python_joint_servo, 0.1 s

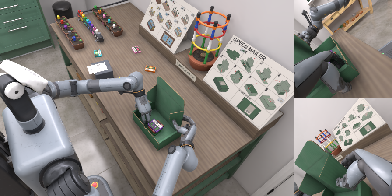R joints 20 47 -25 107 95 -25 42, 617 -79 939, 0 99 -17, 100 0 0, 29, tips 17 19 123, 25 64 124, 6 65 124, -13 40 66. L joints 28 39 -28 109 74 -85 -42, 509 102 821, 0 5 -100, 0 100 5, 56, tips 17 -11 124, 27 -83 125, 6 -84 125, -13 -40 67. Torso joints 588. Base. Camera 144 -531 1819, 35 56 -75, 86 -51 2
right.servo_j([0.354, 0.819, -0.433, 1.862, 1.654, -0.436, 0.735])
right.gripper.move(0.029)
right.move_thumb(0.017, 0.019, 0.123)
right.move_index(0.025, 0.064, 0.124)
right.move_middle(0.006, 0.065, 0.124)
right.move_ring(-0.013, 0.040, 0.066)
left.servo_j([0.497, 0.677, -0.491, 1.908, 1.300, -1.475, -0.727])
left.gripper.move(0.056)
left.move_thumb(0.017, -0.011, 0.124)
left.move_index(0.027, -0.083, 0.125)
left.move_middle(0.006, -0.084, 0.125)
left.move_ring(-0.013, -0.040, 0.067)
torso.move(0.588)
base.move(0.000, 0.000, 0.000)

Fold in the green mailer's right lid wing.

right.servo_j([0.364, 0.814, -0.447, 1.858, 1.635, -0.427, 0.753])
right.gripper.move(0.000)
right.move_thumb(0.020, 0.048, 0.115)
right.move_index(0.024, 0.050, 0.119)
right.move_middle(0.006, 0.052, 0.119)
right.move_ring(-0.013, 0.040, 0.064)
left.servo_j([0.501, 0.676, -0.503, 1.896, 1.291, -1.480, -0.724])
left.gripper.move(0.058)
left.move_middle(0.006, -0.087, 0.127)
